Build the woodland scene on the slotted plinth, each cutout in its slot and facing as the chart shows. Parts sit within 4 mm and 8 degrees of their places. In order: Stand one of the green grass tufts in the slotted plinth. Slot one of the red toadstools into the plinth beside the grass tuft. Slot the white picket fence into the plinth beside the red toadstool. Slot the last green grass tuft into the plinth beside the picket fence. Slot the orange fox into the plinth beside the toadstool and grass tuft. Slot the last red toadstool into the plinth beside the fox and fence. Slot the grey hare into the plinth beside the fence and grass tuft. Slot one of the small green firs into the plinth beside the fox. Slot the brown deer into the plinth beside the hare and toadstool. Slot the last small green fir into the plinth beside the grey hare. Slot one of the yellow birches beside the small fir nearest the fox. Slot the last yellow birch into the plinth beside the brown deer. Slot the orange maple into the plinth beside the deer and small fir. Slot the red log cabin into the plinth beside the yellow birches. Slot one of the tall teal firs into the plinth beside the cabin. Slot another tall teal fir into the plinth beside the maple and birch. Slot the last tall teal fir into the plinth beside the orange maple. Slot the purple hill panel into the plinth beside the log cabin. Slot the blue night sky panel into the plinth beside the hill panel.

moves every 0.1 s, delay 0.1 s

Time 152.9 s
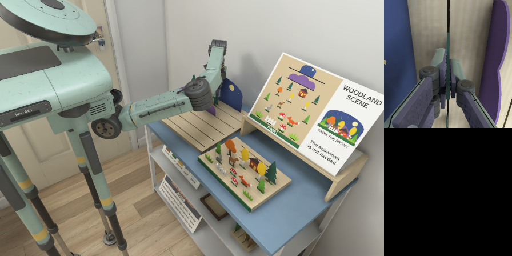C540 R539686541500600500424500435002e513634455

R500495500
R500487500
R500479500
R499475500
R500480500
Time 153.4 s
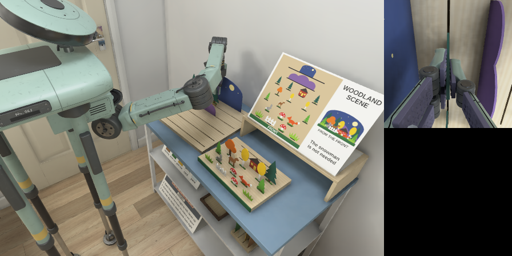C540 R539680541500600500424500435002e512631456

R500490500
R500498500
hold
hold
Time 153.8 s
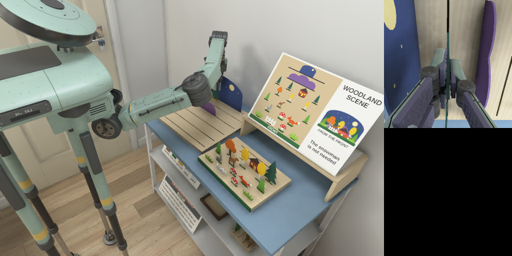C540 R539676541500600500424500435002e512630456

R502498491
R505496479
R508493465
R510492456500501500500
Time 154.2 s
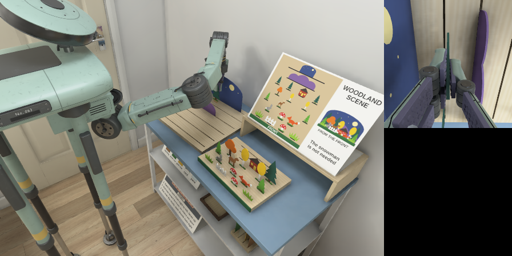C540 R540675536500600500424500435002e512629452

R511491450
R511492448500502501500
R512494447
R513496446499502501500
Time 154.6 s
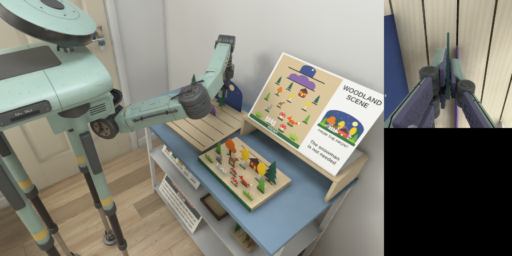C540 R545671512500600501422501437002e508628430

R513497445
R512498446499502500500
R512499446
R512500446500502500500
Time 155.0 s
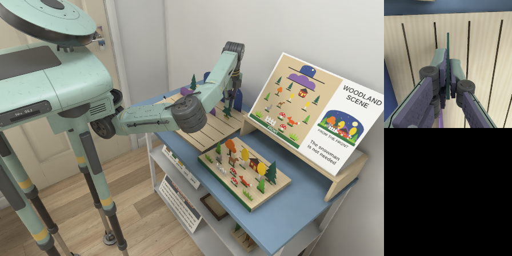C540 R549670492500600501421501439002e504629418

R512501446
R512502445499502500500
R512502445499502500500
R512504446e482503474
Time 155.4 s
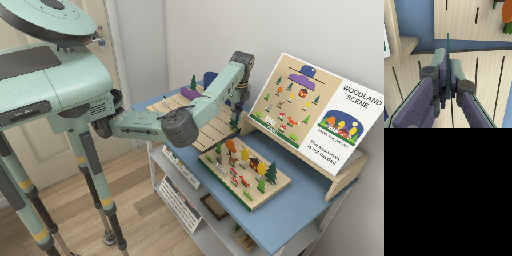C540 R554671466500600501419501441002e495632401

R512507446500501500500
R512509449500501500500
R510511457
R508512467499501500500
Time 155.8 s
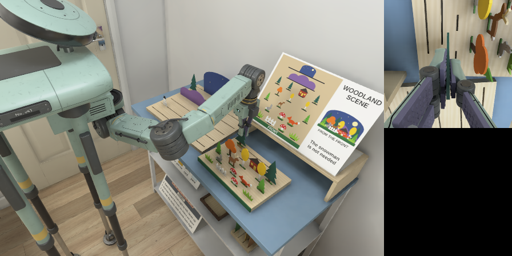C540 R558674445500600501418501442002e488635391

R505513480
R502512492
R500508499
hold
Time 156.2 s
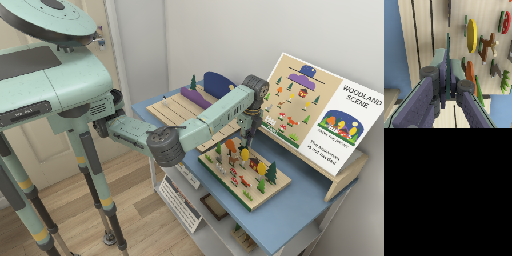C540 R560679440500600500418500443002e487637389

hold
hold
R499503500
R498506499
R499507499
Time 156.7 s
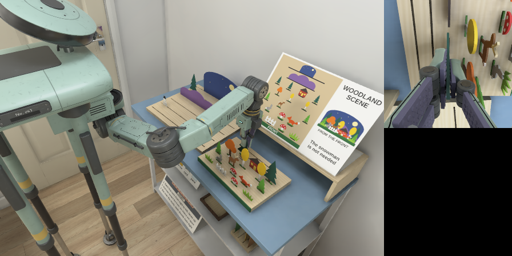C540 R559680440500600500418500443002e487638388

R500506500
hold
hold
hold
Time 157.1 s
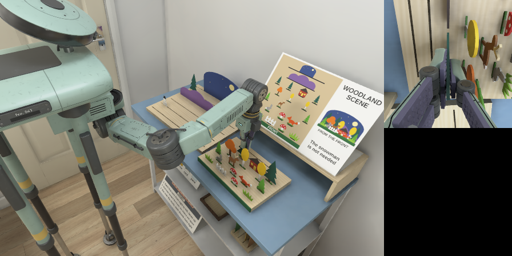C540 R559682440500600500418500443002e487639388

R500504500
R500508500
R500507500
R500503500500500500510
hold
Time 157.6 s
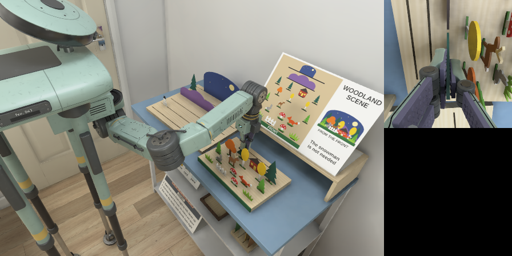C540 R559684440500600500418500443003e487640388

R500500500500500500503
R500500500
R500498500
R500490500500500500504
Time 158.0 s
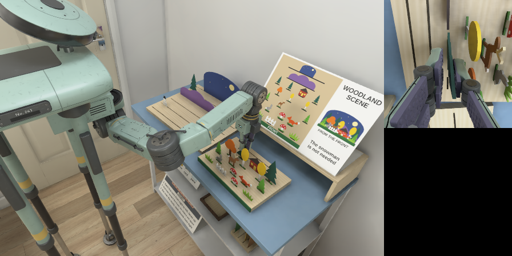C540 R559684440500600500418500443008e487640388

R500479500
R500467500
R499461502
R496464511
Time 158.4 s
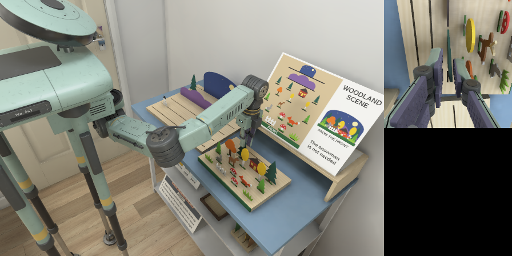C540 R559674440500600500418500443012e487634390

R491470522
R486477536
R483480546500499500512
R481484551
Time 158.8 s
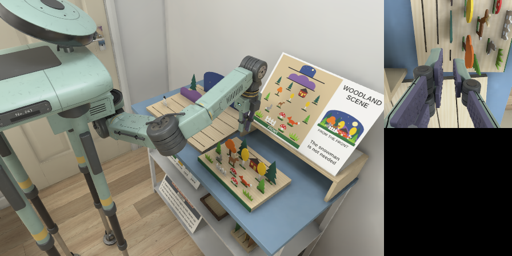C540 R555662451500600500418500443012e489627396

R480486552
R480489552500499500500
R479490554
R480493553
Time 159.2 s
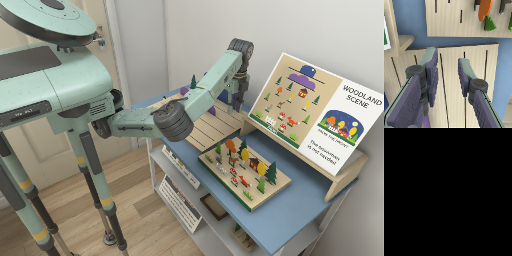C540 R548657470500600500419500441024e493623404

R480495554501499501500
R479497555501498501500e511489533
R479498554
R479498554500499499500
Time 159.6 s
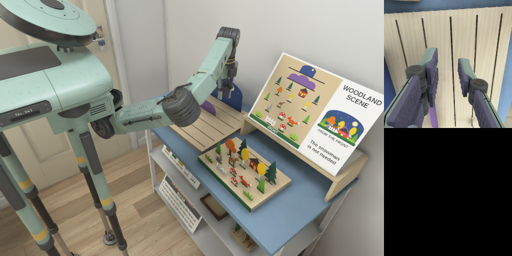C540 R540655492500600500420500440024e499619416

R480500553500499500500e514502539
R480501554501498500500e517509542
R479503555e514508543
R480503554
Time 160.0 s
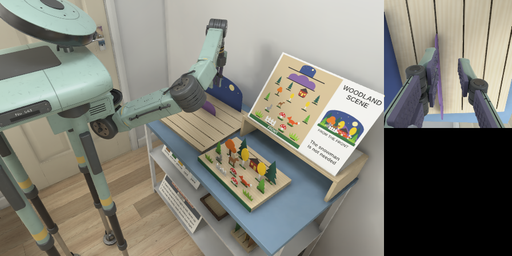C540 R531655518500600500421500438024e506619438

R480504552500499500500
R480506553500498500500
R479508553
R479510554501499499500
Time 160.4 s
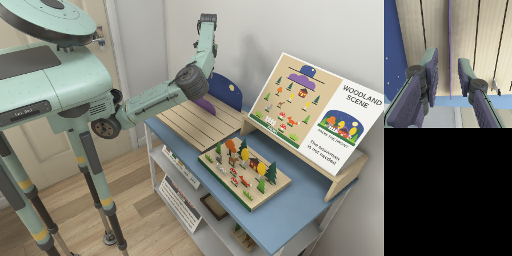C540 R524656537500600499422499437024e507619452

R480513552501499499500
R481515552
R482517549501499500500
R484517542
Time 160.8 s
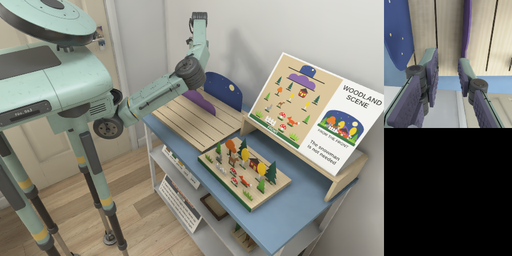C540 R516661560500600499423499436024e505621473

R488516533
R493514520
R497512510
R499507503
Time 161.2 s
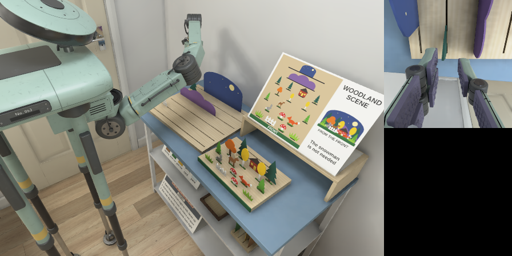C540 R511668574500600500424500436024e503625486

hold
R500500500
hold
R501501500
R502506500
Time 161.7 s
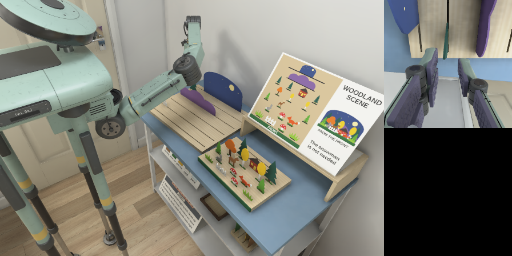C540 R510670575500600500423500436024e503626486

R504513499
R503522499
R502527499
R500529499
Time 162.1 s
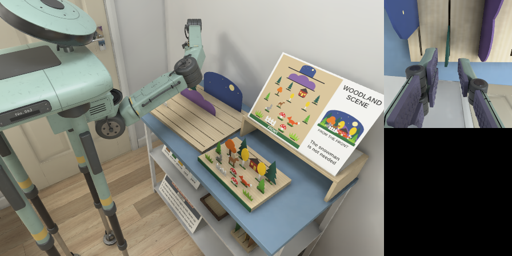C540 R511676575500600500423500436024e505630485

R499526499
R499518499
R499510499
hold
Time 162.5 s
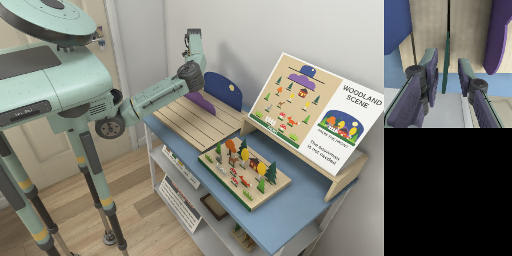C540 R511686574500600500423500436024e507633484

hold
R500500500
R500500500500500500476
hold
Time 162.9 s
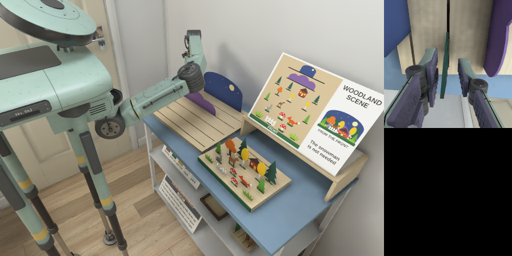C540 R511686574500600500423500436024e507633484

hold
hold
hold
hold
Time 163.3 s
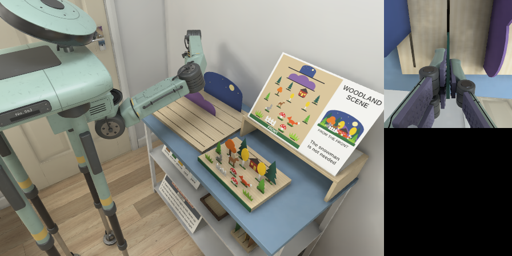C540 R511686574500600500423500436003e507633484

hold
hold
R500495500
R500487500
R500479500
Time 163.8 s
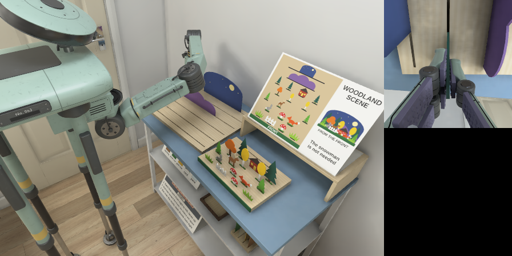C540 R511685574500600500423500436002e506632484

R500475500
R500480500
hold
R500498500
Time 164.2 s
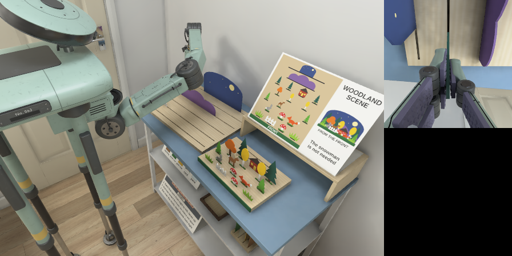C540 R511677574500600500423500436002e505629485

hold
hold
R504493494
R509486487
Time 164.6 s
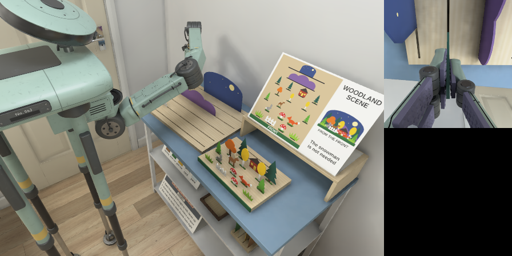C540 R512675573500600500423500436002e505628484

R517481474
R524481463
R528482455500501500500
R527484453
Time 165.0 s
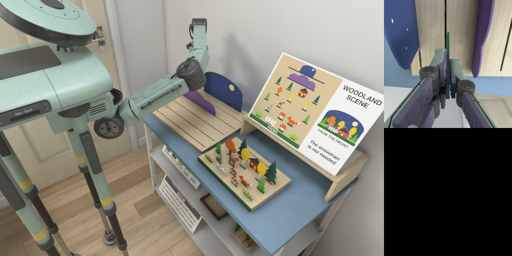C540 R519668562501600501423501436002e507626476

R524487452499501501500
R523490449499502501500
R520493446e500494452
R517495445499501500500
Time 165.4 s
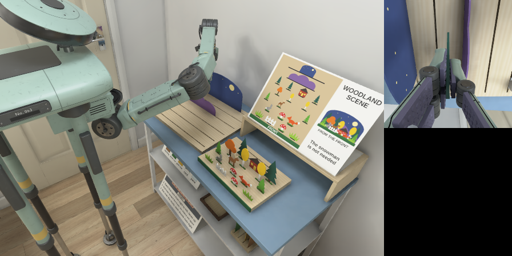C540 R529663538500600501422500438002e509622452

R515497444499501500500
R513499444
R512501443500502501500
R511502444
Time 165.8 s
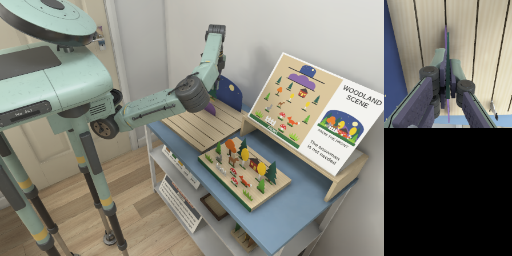C540 R535662515500600501421501439002e506623431

R511503443499502500500
R511504444499502500500
R512506445
R513508446499501501500
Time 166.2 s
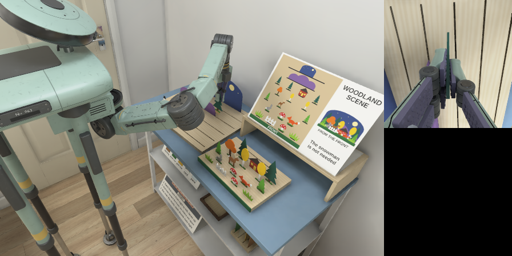C540 R539664491500600501419501441002e500626412

R515511445499501501500
R516513447
R516516449500501500500
R516519451
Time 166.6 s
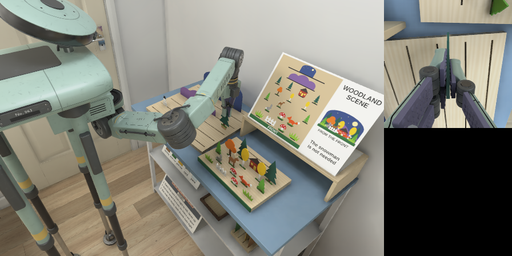C540 R545669469500600501419500442002e493632398

R514520458499501500500
R511518468
R506516481
R503513492
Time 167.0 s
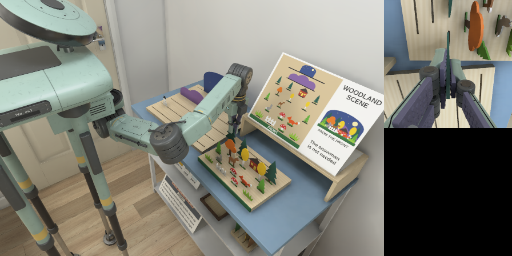C540 R549677455499600500418500443002e489637391

R501508498
hold
hold
hold
R500503501
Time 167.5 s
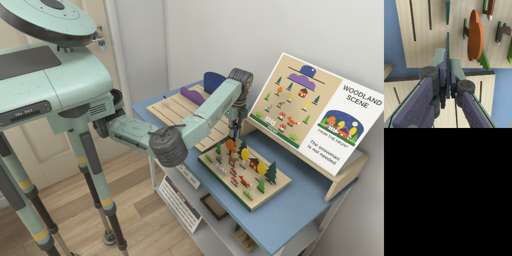C540 R549679454500600500418500443002e489638390

R500507501
R500508501
R500506500
R500503500
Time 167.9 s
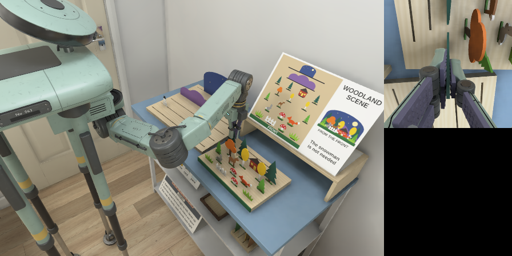C540 R549681454500600500418500442002e489639390

hold
hold
hold
R500504500
R500507500
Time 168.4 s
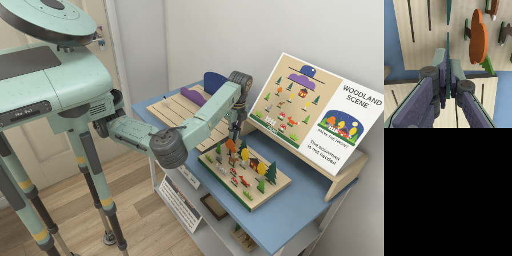C540 R549682454500600500418500443002e489640390

R500507500
R500503500501500500510
R500501500
hold
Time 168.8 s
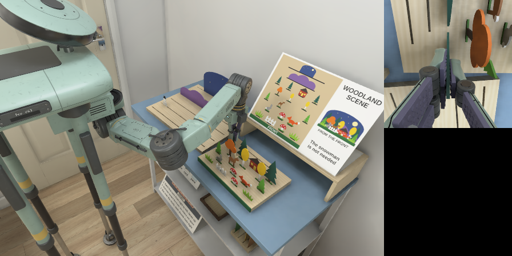C540 R549684454500600501418500443005e489641389

hold
R500498500
R500490500
R500479500
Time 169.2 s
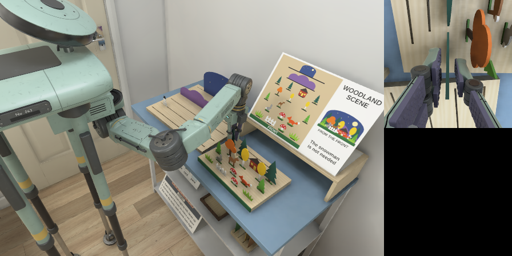C540 R549684454500600501418500443016e489640389

R500467500
R499461502
R496465510499500500497
R492475521499500500508
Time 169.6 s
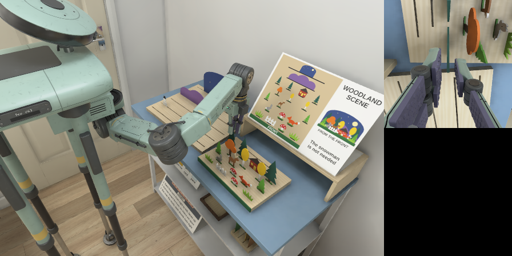C540 R549672455500600501418500443016e489635391

R486484535
R482491545500499500500e510486520
R480496552
R479499554500498500500
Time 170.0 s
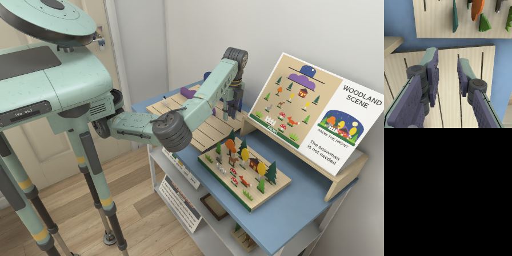C540 R543664470500600500419500442024e494627401

R478502554501498500500
R479503554501498500500
R479504552501498500500
R479505552500498500500
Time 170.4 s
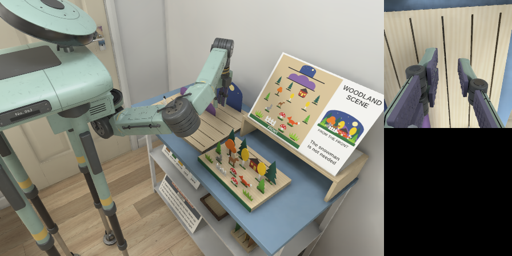C540 R535665493500600500420500440024e501625414

R479506553500498500500
R480508552501498500500
R479509553501498500500
R479511553501498500500
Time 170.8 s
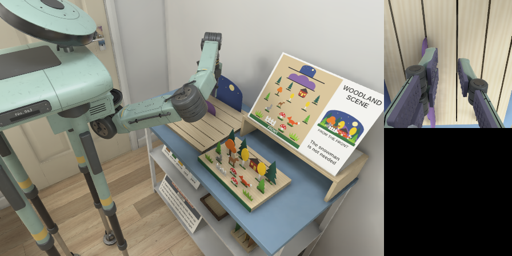C540 R528667512500600500422500438024e505623427

R480513552
R481515548501499500500
R484515540e508513537
R487515533e508518530
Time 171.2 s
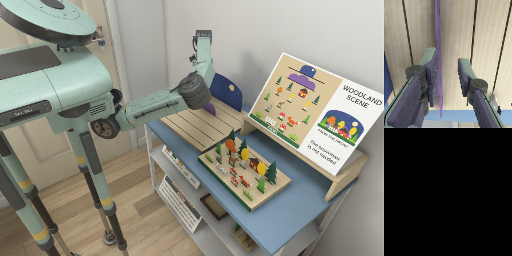C540 R519672534500600500423500436024e509624445

R492515521e506515518
R497513510
R499507502
hold
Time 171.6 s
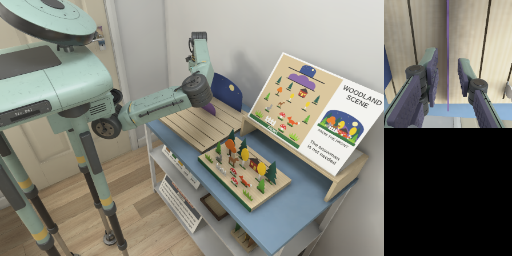C540 R516679544500600500423500436024e512630454

hold
R500507500500499500500
R500516500
R500523500
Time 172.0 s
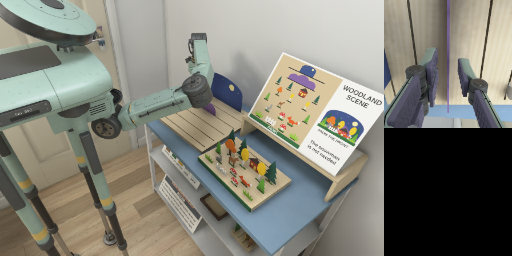C540 R516681544500600500424500436024e512631454

R500524500
R500518500
R500511500
R500505500
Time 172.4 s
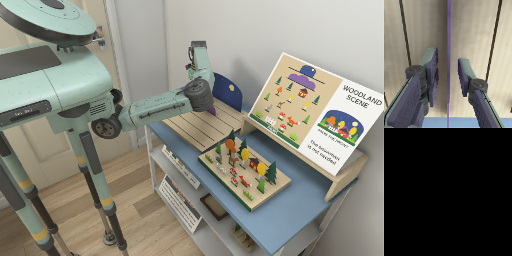C540 R516689544500600500424500435024e513634453

hold
hold
R500500500500500500476
hold
hold
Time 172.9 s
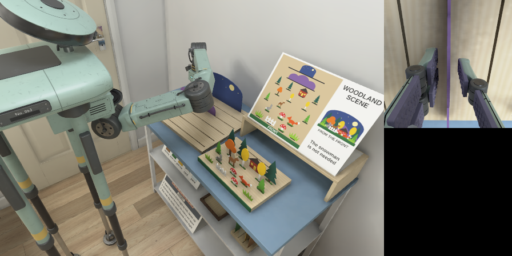C540 R516690544500600500424500435024e514635453

hold
hold
hold
hold
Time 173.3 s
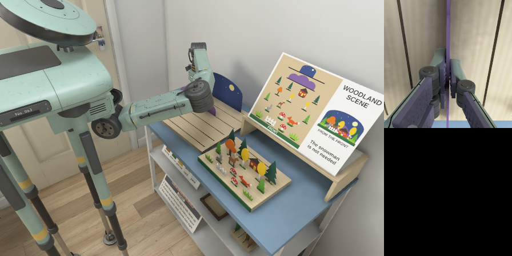C540 R516690544500600500424500435002e514635453

hold
R500495500
R500487500
R500479500
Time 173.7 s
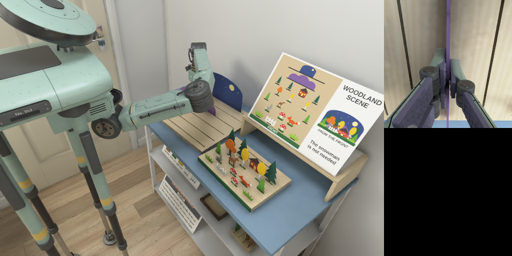C540 R516689544500600500424500435002e513634453

R499475500
R499479500
R500490500
R500497500
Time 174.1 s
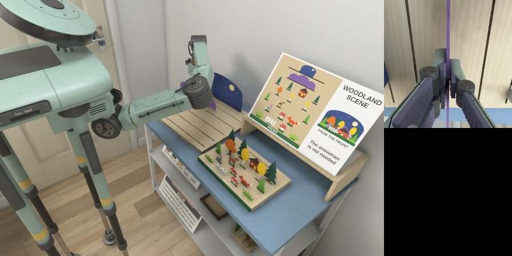C540 R516681544500600500424500435002e512631454

hold
hold
R505498491
R511496480
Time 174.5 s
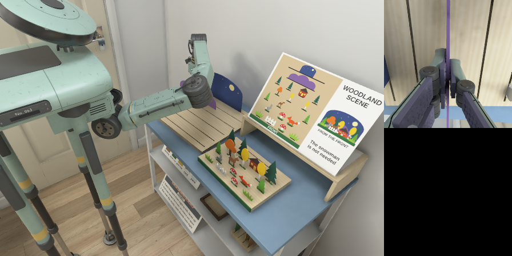C540 R516680543500600500424500435002e512630453

R518494467
R522493458500501500500
R526492452
R527492449500501500500
